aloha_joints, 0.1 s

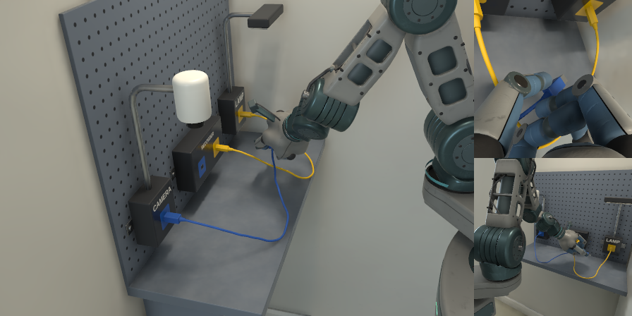R joints 46 -65 16 138 47 -2 146, 575 -238 911, 55 -58 -60, -73 -68 -2, 13, tips 0 -15 162, -14 0 131, 0 17 160, 23 0 97. Torso joints 536. Base. Camera 208 717 1464, 38 -78 -50, -91 -40 -7
[0.805, -1.143, 0.277, 2.412, 0.815, -0.029, 2.556, 0.08, 0.000, -0.015, 0.162, -0.014, 0.000, 0.131, 0.000, 0.017, 0.160, 0.023, 0.000, 0.097, 0.536, 0.000, 0.000, 0.000]

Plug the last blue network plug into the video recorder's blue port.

[0.954, -1.293, 0.193, 2.427, 0.740, -0.083, 2.411, 0.00, 0.000, -0.008, 0.159, -0.017, 0.000, 0.129, 0.000, 0.009, 0.157, 0.023, 0.000, 0.099, 0.535, 0.000, 0.000, 0.000]
